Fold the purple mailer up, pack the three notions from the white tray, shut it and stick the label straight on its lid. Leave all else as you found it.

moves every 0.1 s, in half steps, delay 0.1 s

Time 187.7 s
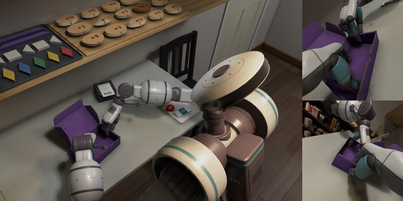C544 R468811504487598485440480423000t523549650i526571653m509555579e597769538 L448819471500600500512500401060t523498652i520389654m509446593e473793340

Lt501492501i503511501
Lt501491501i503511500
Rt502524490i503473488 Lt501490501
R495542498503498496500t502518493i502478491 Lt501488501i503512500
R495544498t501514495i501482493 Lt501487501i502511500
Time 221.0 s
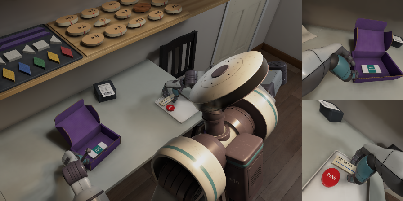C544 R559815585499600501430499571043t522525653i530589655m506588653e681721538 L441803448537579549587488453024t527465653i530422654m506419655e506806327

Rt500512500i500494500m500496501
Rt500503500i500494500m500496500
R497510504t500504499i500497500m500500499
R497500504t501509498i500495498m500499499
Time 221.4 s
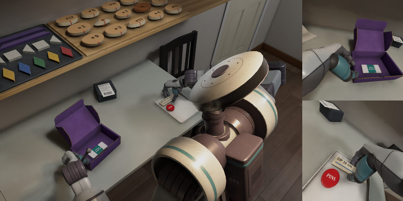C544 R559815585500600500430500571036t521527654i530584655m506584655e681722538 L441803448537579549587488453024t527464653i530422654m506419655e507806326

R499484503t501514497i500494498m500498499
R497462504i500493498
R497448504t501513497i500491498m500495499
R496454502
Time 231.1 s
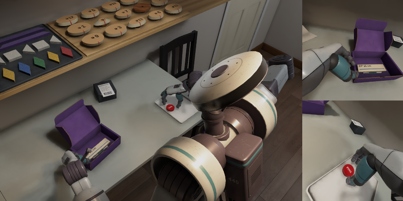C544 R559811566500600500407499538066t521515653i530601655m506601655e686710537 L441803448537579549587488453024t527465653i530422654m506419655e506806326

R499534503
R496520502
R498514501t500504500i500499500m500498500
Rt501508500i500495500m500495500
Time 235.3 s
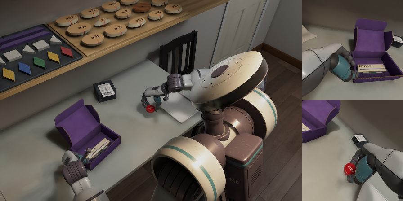C544 R523796541500600500413500550043t521523653i530589655m505583654e663740543 L441803448537579549587488453024t528465653i530422654m506419655e506806327

R407496439502510499500
R407496439502510499500e380572498
R407496439500508500500
R409496439500508500500
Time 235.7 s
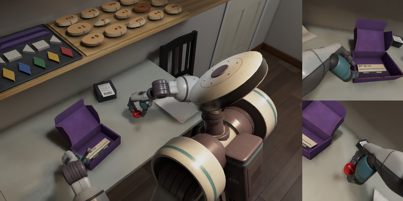C544 R504795528500600500417500556043t521523653i530589655m505583654e639757543 L441803448537579549587488453024t528465653i530422654m506419655e506806327

R409498436500508500500
R412498432500506500500e381544477
R418502427502504499500t503512498e386534474
R423502422e393530469
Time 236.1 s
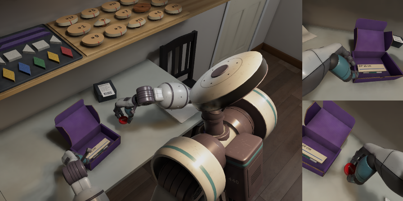C544 R486794514500600500420500560043t521523653i530589655m505583654e614769539 L441803448537579549587488453024t528465653i530422654m506419655e506806327

R425504419e399530464
R425504419e401526460
R427506418e402522457
R425504419e406518456
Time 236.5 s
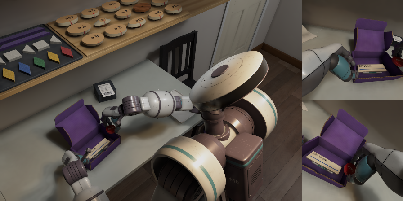C544 R470794497500600501420500561043t522523653i530589655m505583654e591775532 L441803448537579549587488453024t528465653i530422654m506419655e506806327

R429510422e411516453
R441528436e437518455
R455550451e465522462
R476562474t500512498i499490498m501498499e494522474
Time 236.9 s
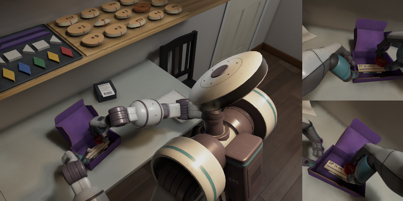C544 R457798481501600501420500561043t522523653i530589655m505583654e573778522 L441804448537579549587488453024t528465653i530422654m506419655e506806327

R492562493e513520487
R500552504
R498536505
R497520504
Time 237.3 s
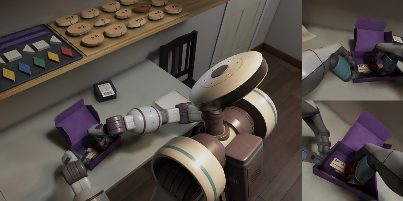C544 R455809479500600501420500561043t521523653i530589655m506583654e573782518 L441803448537579549587488453024t528465653i530422654m506419655e506806326

hold
hold
hold
R498502501t501506499i500495499m500499499
Rt500499500i500499500m500499500
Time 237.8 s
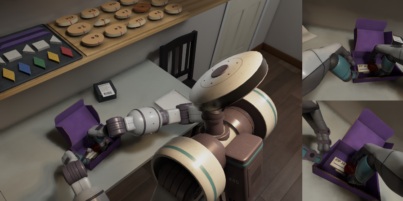C544 R455811479500600501420500561043t521523653i530589655m506583654e574783518 L441804448537579549587488453024t528465653i530422654m506419655e506806326

Ri500501500m500501500
hold
Rt501500500i500501500m500502500
Rt500499500i500501500m500502500
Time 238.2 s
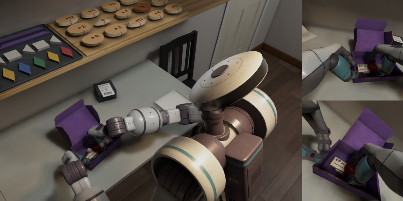C544 R455811479500600501420500561046t521521653i530591655m506584654e574783518 L441804448537579549587488453024t528465653i530422654m506419655e506806326

Rt500495500i500506500m500505500
Rt500494500i500508500m500511501
Rt500496500i500505500
Rt501500500i500502499m500507500
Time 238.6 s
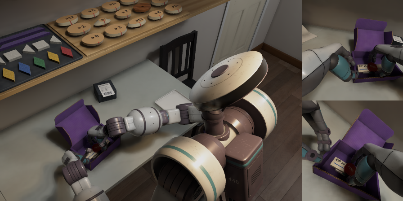C544 R455811479500600501420500561058t521516653i530597655m506593654e574783518 L441804448537579549587488453024t528465653i530422654m506419655e506806326

Rt501503500
hold
R499490503
R499470503i500499500
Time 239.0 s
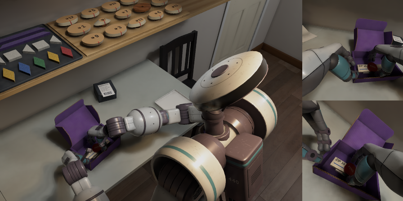C544 R455811479500600501420500561058t522518653i530598654m506597654e574783518 L441804448537579549587488453024t528465653i530422654m506419655e506806326

R496442504498500501500
R490418507496500502500e474472515
R480408519491500505500t500497500i500503500m500503500e472466521
R465408533484500508500e479470520
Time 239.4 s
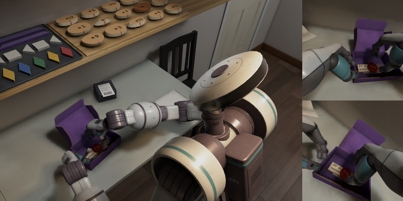C544 R454796480498600499420499560058t522519653i530597654m506597654e571780519 L441803448537579549587488453024t528465653i530422654m506419655e506806327

R455416543479500511500m500503500e483476515
R449414546478502513500e482476513
R451416545476502514500e481476512
R451416545476500514500e480476510
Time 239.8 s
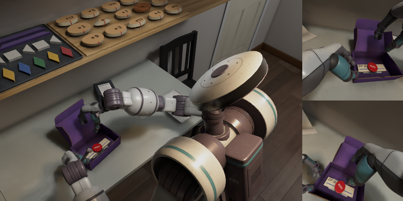C544 R445777487490598484421502561063t521516653i530600654m506600654e566774523 L441804448537579549587488453024t528465653i530422654m506419655e506806326

R446424549478500513500e477476507
R438436554481500512500e469472505
R427460559487500509500e462472501
R416482565e456468497
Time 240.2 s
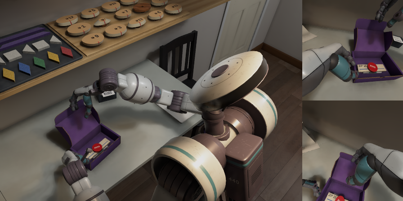C544 R433761497482593469420504560064t521516653i530600654m506600654e561768525 L441803448537579549587488453024t528465653i530422654m506419655e506806326

R413500566e453466495
R411508567e450462494
R417522562
R427540555
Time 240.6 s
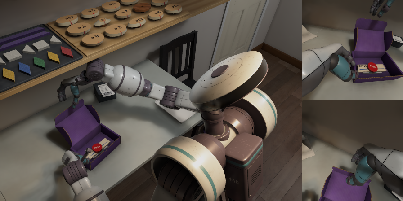C544 R415760511481593468420505560064t521516653i530600654m506600654e551760524 L441804448537579549587488453024t528465653i530422654m506419655e506806327

R445554541
R465558529
R483546515
R495528507
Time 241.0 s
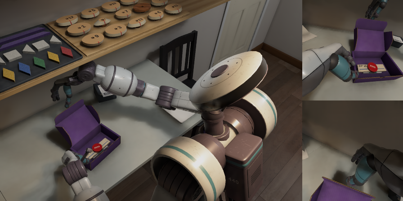C544 R405770518481593467420504560064t521516653i530600654m506600654e545758521 L441804448537579549587488453024t528465653i530422654m506419655e506806327

hold
hold
R496504502
R506502495
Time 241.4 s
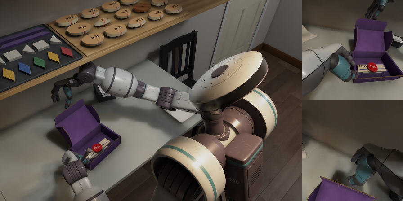C544 R405771518480593468420503560064t521516653i530600654m506600654e545759520 L441804448537579549587488453024t528465653i530422654m506419655e506806327

R522500482502500504500
R543486469506500517500
R558462460512500537500
R571448453512498546500e605570512
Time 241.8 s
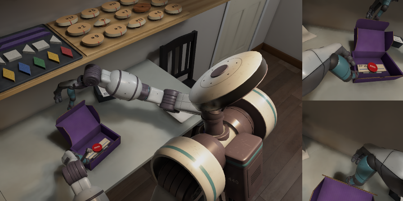C544 R411768514472592472421494560064t522516653i530600654m506600654e551764521 L441804448537579549587488453024t528465653i530423654m506419655e506806327

R579454447505496540500e601564505
R581468443498496528500t499499500e586554497
R580482442495496512500
R579498440494498496500
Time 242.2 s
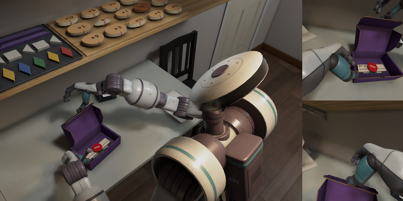C544 R427759502450583475424472559063t522516653i530600654m506600654e571777522 L441804448537579549587488453024t528465653i530422654m506419655e506806326

R577514439495500485500
R573530441500502473500e512504501
R569542441510504462500t500498500e487488506
R562552442520506454500e462478505 L499510503
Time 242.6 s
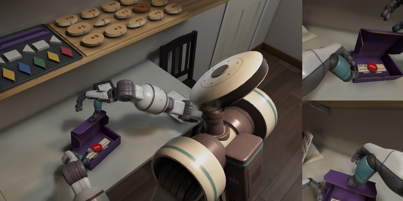C544 R444762489460588475422482560063t521516653i530600654m506600654e578782521 L441803448537579549587488453024t528465653i530422654m506419655e506806326

R555562441528504448500e442474500 L492490493
R545562452529502452500e437472496 L474474493497512508500t494501500i500497501m500499500
R531550464525502461500 L453468501495532516500t497502500i500497500m500498500
R520538478517502471500 L439476513493550521500t499503500i500496500m500497500
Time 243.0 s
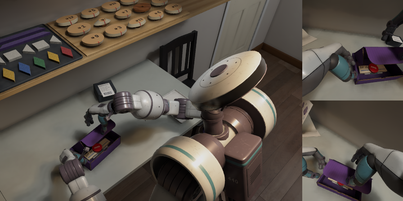C544 R456774479490599493420496561065t521515653i530600654m506600654e569778521 L438800448537581545585491448026t522465653i530419655m506419655e503805326

R511526486511500481500 L431488524490558525500t500507500i500493500m500494500
R504516496 L429496529491562527500t500503500i500497500m500498500e384440527
L429498529491564527500t500505500i500496500m500496500e395444540
Rt500501500 L437496530491566527500t500502500i500499500m500498500e403446551
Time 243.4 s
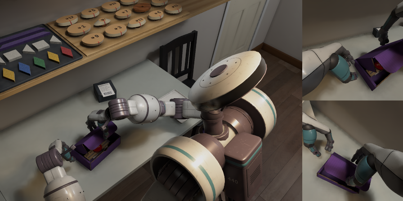C544 R459779477500600499421501561065t521514653i530600654m506600654e564776519 L424798451536590524556499417036t521470653i530414655m506414655e478793328

L447498533492564529500t500505500i500495500m500495500
L465500551493564526500t500502500i500498500m500498500
L489504575496562518500t500505500i500495500m500495500
R500502500499500498500 L512506595497558513500t500506500i500494500m500494500
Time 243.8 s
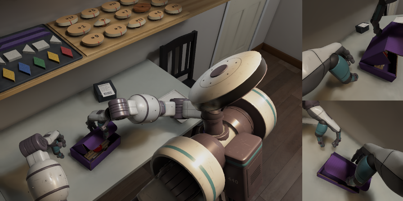C544 R459779476501600499421501561065t521515653i530600654m506600654e564776519 L414798460525597503512500401043t521474653i530410655m506410655e459783340

Rt500501500 L532510603498554510500i500495500
L543510604499550507500
R502502499 L548510604501548506500
Rt500502500 L549514592501546506500
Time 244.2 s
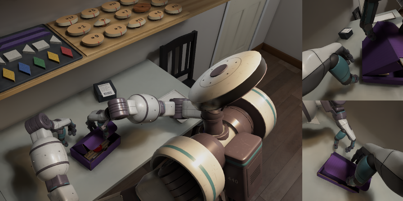C544 R459779476502600499421502561065t521515653i530600654m506600654e563776519 L420800481519598494473499404054t521479653i530405655m506404655e451778364

L549524574501538506500
L544534543500526504500
L535540507
L522532487500502500500
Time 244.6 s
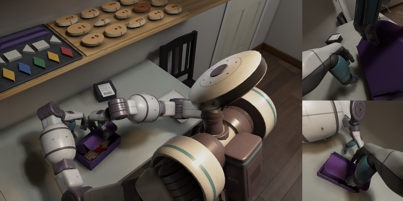C544 R459779476502600499421502561064t521516653i530600654m506600654e563776519 L430806494513599490450498414055t521479653i530405655m506404655e451776381

L510518488
hold
hold
hold
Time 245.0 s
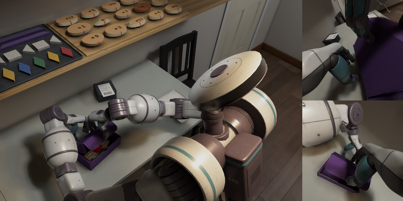C544 R459779476501600499421502561063t521516653i530600654m506600654e563776519 L432809492513599490450498414055t521479653i530405655m506404655e453779379

hold
Rt500499500
R502500499
R502500499 L500500500
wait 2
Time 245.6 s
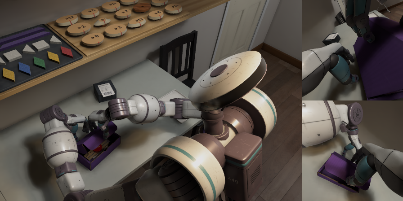C544 R459779476501600499421502561064t521516653i530600654m506600654e563776519 L432809492513599490450498414055t521479653i530405655m506404655e453779379

R503528492 L509500491
R506554486 L515500486500502500500
R505556488505500506500 L513502487
R501540497512500514500
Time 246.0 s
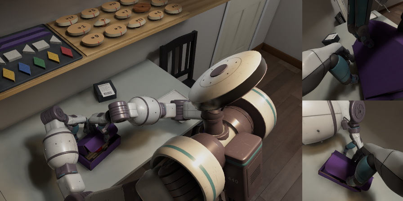C544 R460784475502600499421502561065t521515653i530600654m506600654e566778518 L433809490513599490449498414055t521479653i530405655m506404655e454779377

R496530504513502516500t501502500
R491528509508502512500e523506506
R486522512503500505500t500504500e510500506 Lt502500500
R484518513500500500500e504498503
